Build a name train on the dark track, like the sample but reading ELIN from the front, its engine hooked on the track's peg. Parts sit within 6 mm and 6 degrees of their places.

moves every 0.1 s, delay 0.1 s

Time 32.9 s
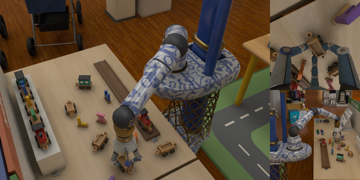C544 R491732397500600500407500537041t500472646i526515646m476513645e536643459

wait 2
R500490500
R500479500
R501463504
R502453510
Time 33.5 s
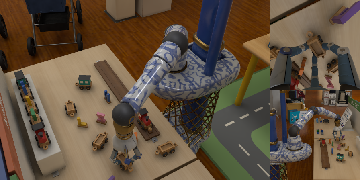C544 R491727397500600500407500537041t500472646i526515646m476513645e536641460

R504452525
R506459541500501499500i493495498m505501499
R509474555500504499500e520456536
R510489562501506500500
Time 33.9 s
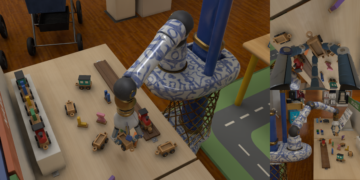C544 R492710407500600499407500537041t500472646i526515646m476513645e540626470

R511497565502505500500i493496498m504498499
R510500567502505499500
R510500566501505499500
R511501565502505500500
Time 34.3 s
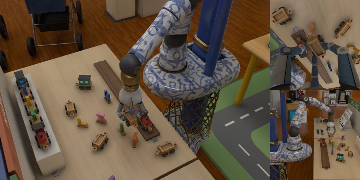C544 R496707433500600499410500544040t500472646i527515646m477512645e547610487

R510502558502505500500
R508505548502505500500m504500499
R505511538
R504517530
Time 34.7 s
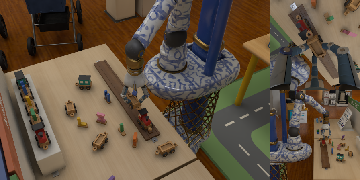C544 R500709459500600500414500551040t500472646i527515646m477512645e548601506

R503524520
R502528513
R501527506
R500522502e500507480
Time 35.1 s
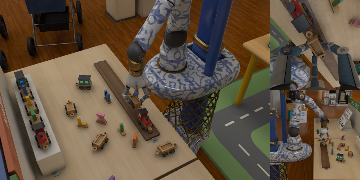C544 R501719467500600501414499551040t500472646i527515646m477512645e547600506

R500512501e501505487
Rm505500499
hold
R500500500
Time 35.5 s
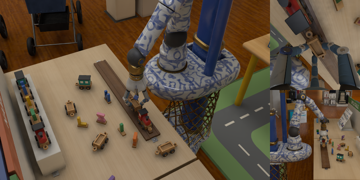C544 R501724467500600501414499551040t500472646i527515646m477512645e547602501

R500501499
R501504497m505501499
R501507495500499499500
R501509496
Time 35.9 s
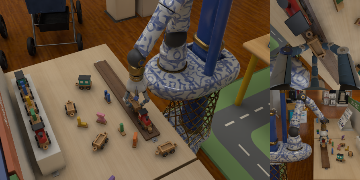C544 R501724467500600501414499551040t500472646i527515646m477512646e547603500

R500509498
R500509500
R501508500
R500505500m504499499
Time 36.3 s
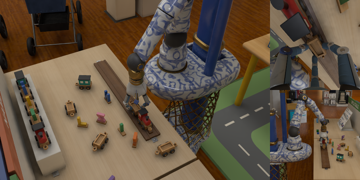C544 R502729466501600501414500550040t500473646i527515646m477512646e546605496

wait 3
Rt500501500i496498499m502500499
Rt500499500i499500500m500501500
Ri501500500m499501500
Rt500498500i502501500m499501500
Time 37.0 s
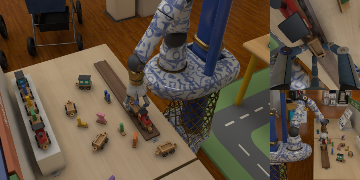C544 R502730465501600501414500550041t500472646i527515647m476512646e545605495

Rt500498500i502501500m498501500
Rt500497500i502501500m497502500
Rt500493501i505503500m493505501
Ri504503500m493505501
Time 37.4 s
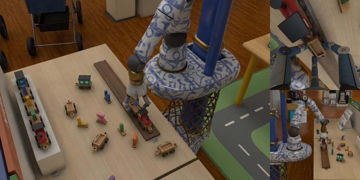C544 R502730465501600501414500550046t500470646i529516647m474513646e545605495

Rt500495501
Rt500497500
Rm499501500
Rm499501500
hold
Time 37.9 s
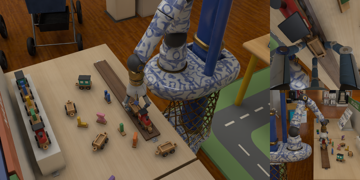C544 R502730465501600501414500550060t500462647i533519647m468518647e545605495

hold
R500489500
R501477498
R506465490
R512460478500501500500t500499500m499501500
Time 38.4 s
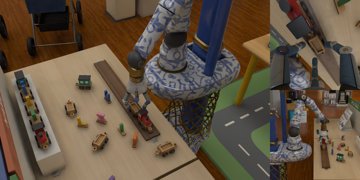C544 R502723465501600501414500550060t500462646i533519647m467519647e546603499

R521469462500511501500
R528483449500520501500
R533494441500522500500e526515469
R534498440499521500500
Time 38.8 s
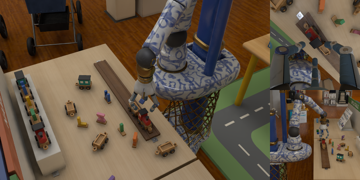C544 R510712451500600501422499562061t500461646i533519647m466519647e552602501

R533500442499520501500
R531501445499519500500
R526506454499516500500
R520511465499513500500
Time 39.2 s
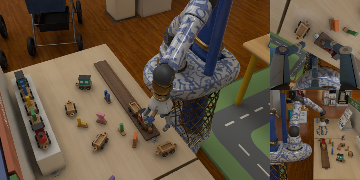C544 R526712424500600501446499584061t500461646i533519647m466519647e563611487

R513519476499508500500
R508526483
R504527491
R502523497
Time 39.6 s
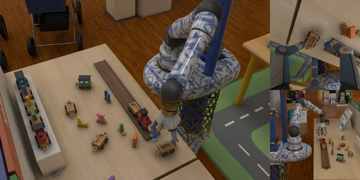C544 R531719415499600501454499589061t500461646i533519647m466519647e567620478

R500513500
hold
hold
R500500501
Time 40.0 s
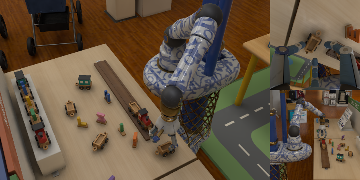C544 R531726414500600500454499589061t500461646i533519647m466519647e567622475

R500501501
R501507500499500500500
R502513499t500503500i497499500m503499500
R501515500t500508500i493496500m507496500
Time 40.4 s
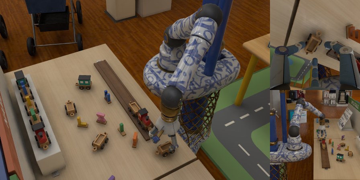C544 R531728414500600500454500589061t500461646i533519647m466519647e567622475

R500514500t500512500i490494500m510494500
R501509501t500502499i497498499m503498499
Rt500505499i492495498m507496498
R500500500t500505499m506496498
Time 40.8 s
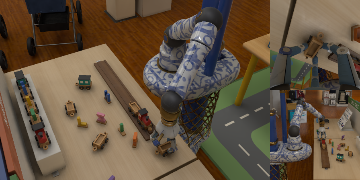C544 R532733414500600500454500589046t500469646i526515646m474516646e567625473

Rt500506499i494496498
hold
hold
hold
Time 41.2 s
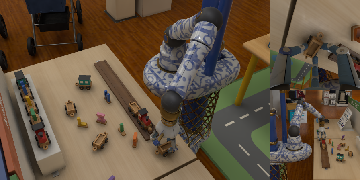C544 R532732414500600500454500589042t500470646i524515646m475515646e567625473

R500491500
R500479500
R500463501t500506499i496496499m504496499e503487514
R499452502
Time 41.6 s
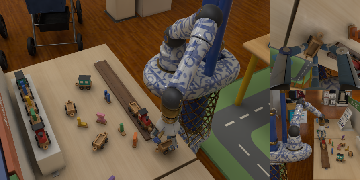C544 R532728414500600500454500589040t500470646i523514645m477514646e567623475

R495444509
R488445518500498500500
R481458530501485500500
R476474539501472500500
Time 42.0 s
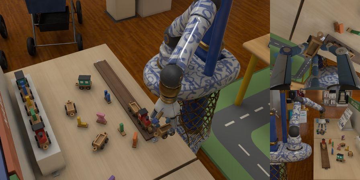C544 R529707418499600499453501588039t500470647i522514645m478514646e566613485

R471488546501463500500
R468496552501460500500
R467500554502461501500
R466501555501462501500
